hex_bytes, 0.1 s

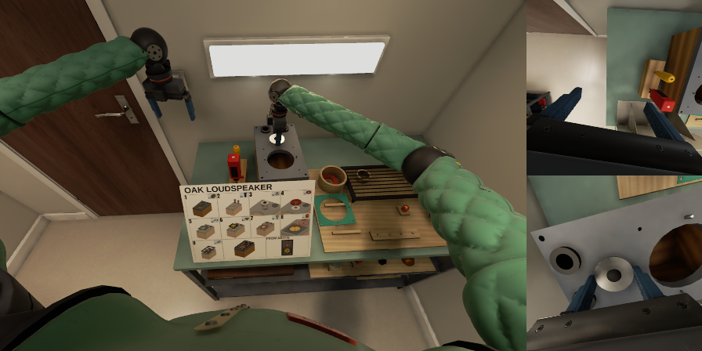R 59 595 691, -1 100 1, 10 1 -100, 65. L -300 425 608, 0 100 0, 99 0 -13, 110. Base. Camera 780, 0 78 63, 100 0 0

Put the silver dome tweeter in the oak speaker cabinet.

7FF80180C800800800807800800800800800800000800800800
